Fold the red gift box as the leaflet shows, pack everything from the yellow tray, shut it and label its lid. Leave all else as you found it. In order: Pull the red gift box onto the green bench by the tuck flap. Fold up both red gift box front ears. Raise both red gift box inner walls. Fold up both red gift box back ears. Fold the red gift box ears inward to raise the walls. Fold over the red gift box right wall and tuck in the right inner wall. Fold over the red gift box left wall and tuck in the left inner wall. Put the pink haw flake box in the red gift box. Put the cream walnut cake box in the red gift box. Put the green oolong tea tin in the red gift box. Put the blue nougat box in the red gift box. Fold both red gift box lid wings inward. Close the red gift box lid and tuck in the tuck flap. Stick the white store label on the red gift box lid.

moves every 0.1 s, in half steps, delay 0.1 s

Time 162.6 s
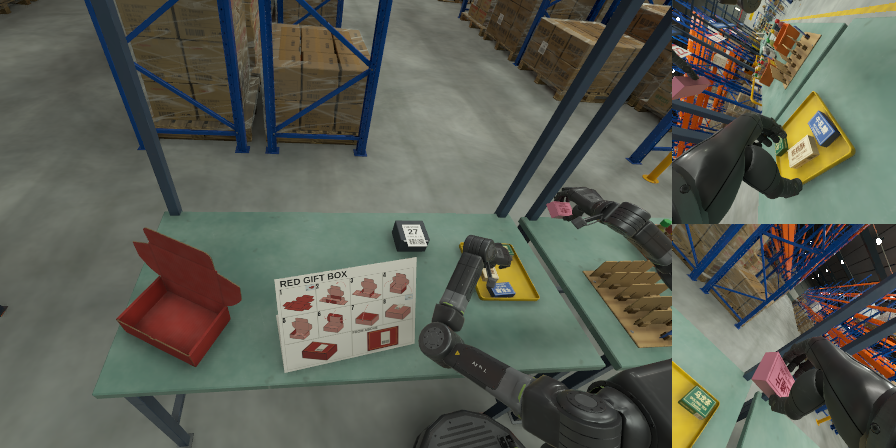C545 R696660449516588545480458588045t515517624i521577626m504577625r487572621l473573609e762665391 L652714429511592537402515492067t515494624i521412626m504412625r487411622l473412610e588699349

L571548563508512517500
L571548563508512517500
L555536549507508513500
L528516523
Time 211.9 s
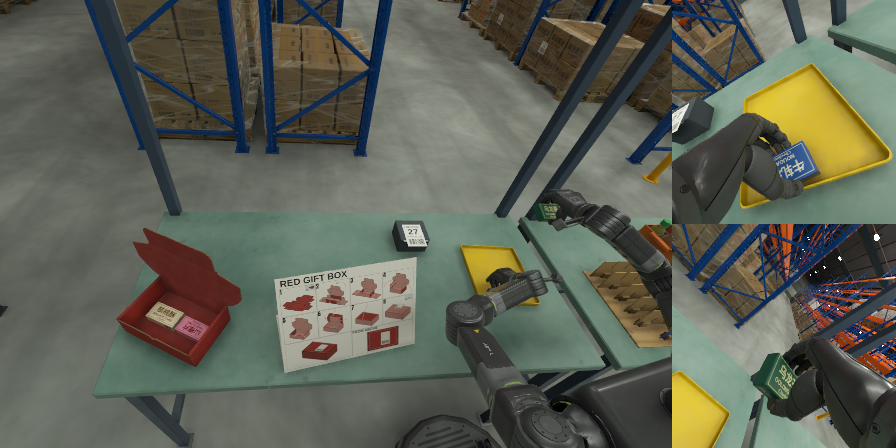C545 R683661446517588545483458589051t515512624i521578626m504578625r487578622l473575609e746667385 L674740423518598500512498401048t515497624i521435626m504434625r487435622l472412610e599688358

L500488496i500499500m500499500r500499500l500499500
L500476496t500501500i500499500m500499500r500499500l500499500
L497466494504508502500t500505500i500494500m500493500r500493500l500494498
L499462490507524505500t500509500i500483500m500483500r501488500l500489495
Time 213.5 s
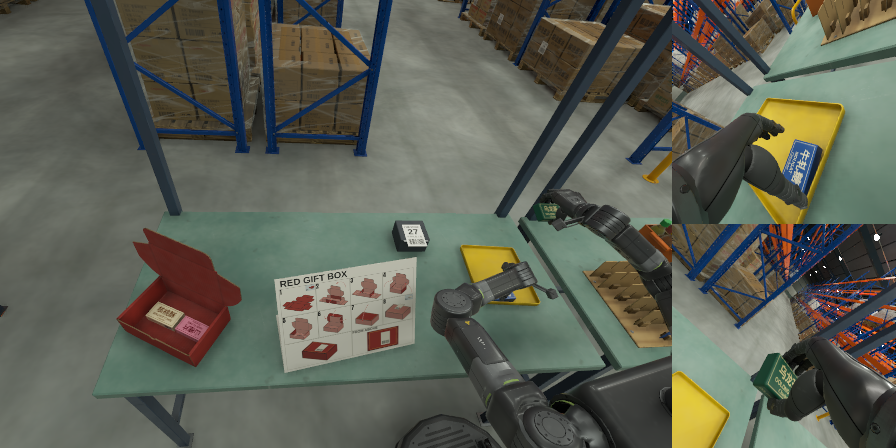C545 R683661446517588545483458589051t515512624i521578626m504578625r487578622l473575609e746666385 L673732421504600507439508421096t515512623i521399626m504396626r487395622l472396603e587679360

L499500492507540509500
L497498492507540507500
L497498492507538507500
L497498492507538507500
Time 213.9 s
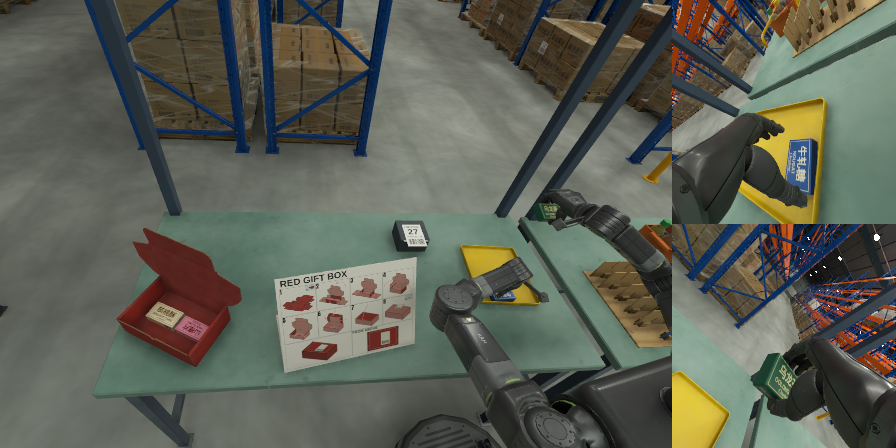C545 R683661446517588545483458589051t515512624i521578626m504578625r487578622l473575609e746666385 L673732420500599512419507442096t515511623i521399626m504396626r487395622l473400605e586676361

L499498492507540509500
L499498492507540509500
L499500492507540509500
L497500492507540507500
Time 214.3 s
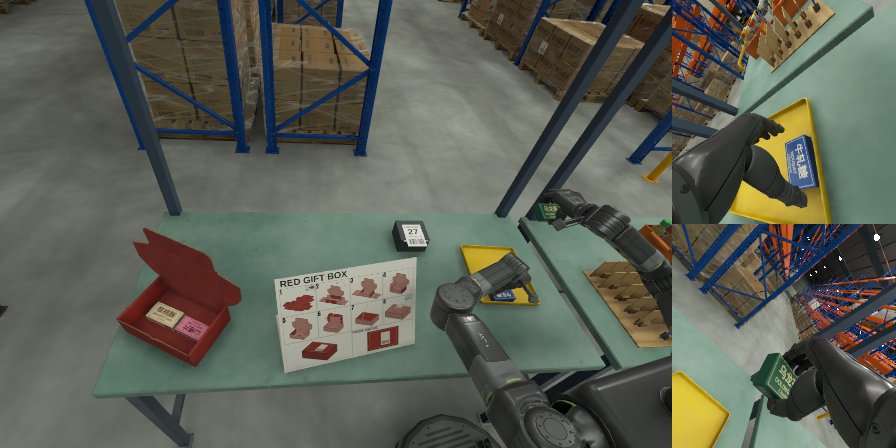C545 R683661446517588545483458589051t515512624i521578626m504578625r487578622l473575609e746666385 L673732419498599517406503467096t515511623i521399626m504396626r487395622l473400605e587675361

L497500492505530506500
L497498494502516504500
hold
hold
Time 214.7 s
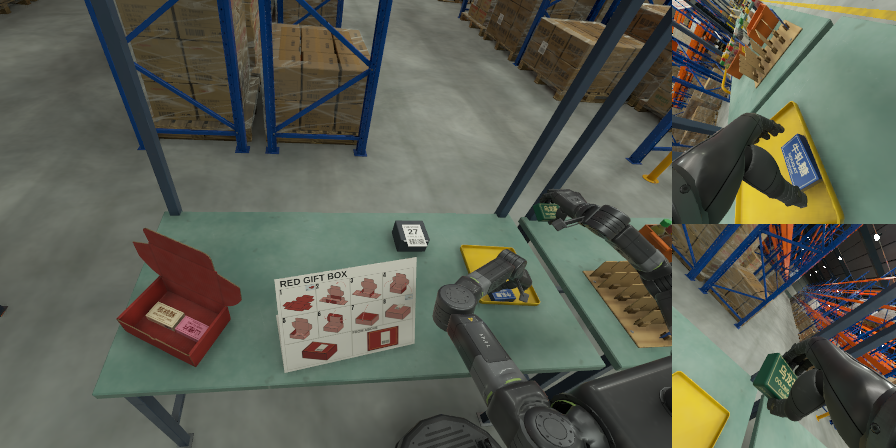C545 R683661446517588545483458589051t515512624i521578626m504578625r487578622l473575609e746666385 L673733418497598520401500487096t515511623i521398626m504396626r487395622l473400605e589676361

hold
L500520500500502500500
L502542502
L502546502500504500500
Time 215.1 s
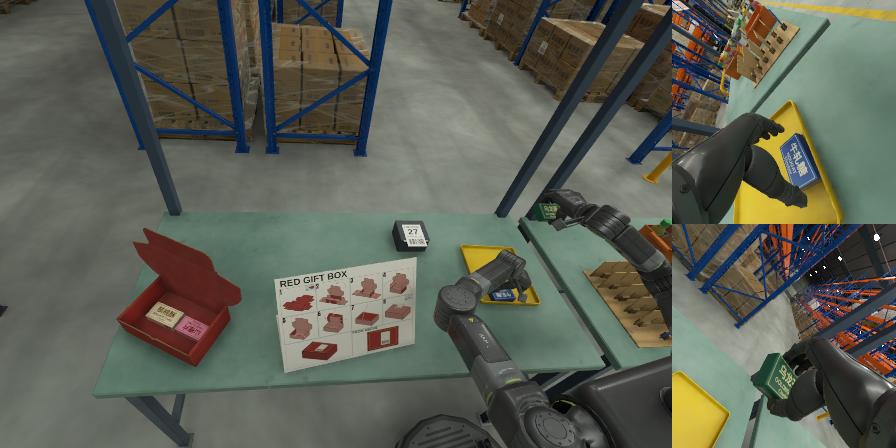C545 R683661446517588545483458589051t515512624i521578626m504578625r487578622l473575609e746666385 L673735418497598520401500488096t515511623i521398625m504396626r487395622l473400605e589677361

L500534500t500493501i501500500m500502499r500502500l499504502
L498520498t500490502i500503500m500504500r500505500l499505503
L498512496t500491501i500502500m500505500l500505502
Lt500499500i500498499m500505500r500504500l500504502
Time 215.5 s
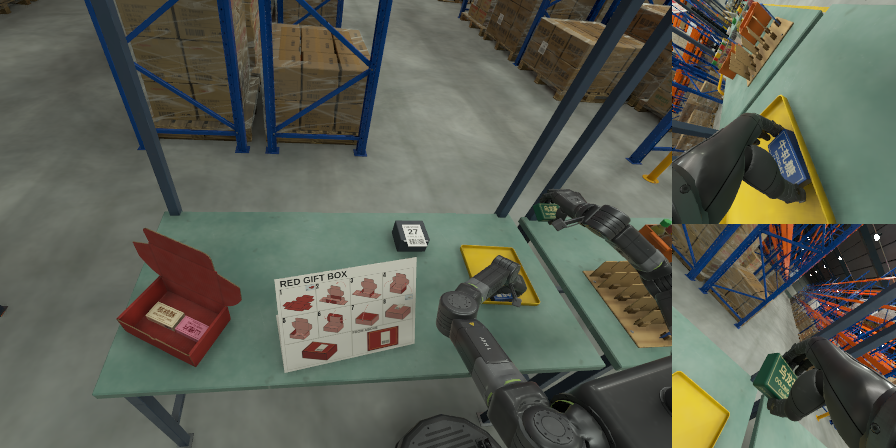C545 R683661446517588545483458589051t515512624i521578626m504578625r487578622l473575609e746666385 L674742419498598520401500490090t515505624i521401626m504399625r487399622l472405607e592681360

Li500495499m500505500r500505500
Lm500505500l500507502
Lm500505500r500505500l500508501
Lm500505500r500505500
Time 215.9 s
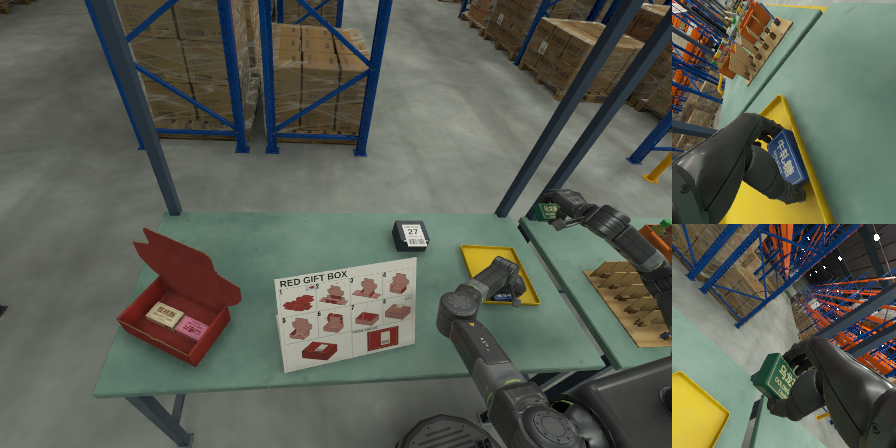C545 R683661446517588545483458589051t515512624i521578626m504578625r487578622l473575609e746666385 L673743419498598520401500490088t515505624i521399626m504405625r487404622l473412609e592682360

Lm500505500r500505500l500504500
Lt500494501i500499500m500501500r500500499l500492499
Rt501519497m499495499r501497500 Lt500486502i500503501m500501500r500498500l500489498
Lt500479502i500506502m500503500
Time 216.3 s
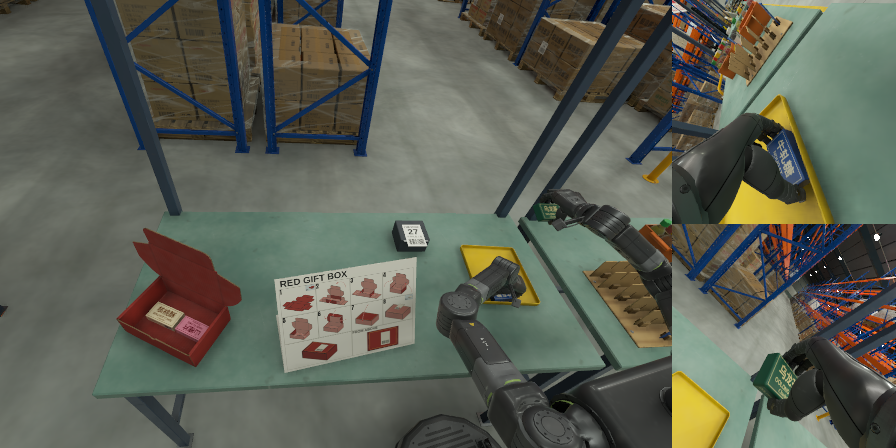C545 R683661446517588545483458589051t515512624i521578626m504578625r487578622l473575609e746666385 L673743419498598520401500490087t515504624i521398626m504407625r487407621l472411609e592682360

L498496498i500507502m500506500r500502501
Lm500508500r500505500
Lt500486501
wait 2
L489454493504498496500e473472507
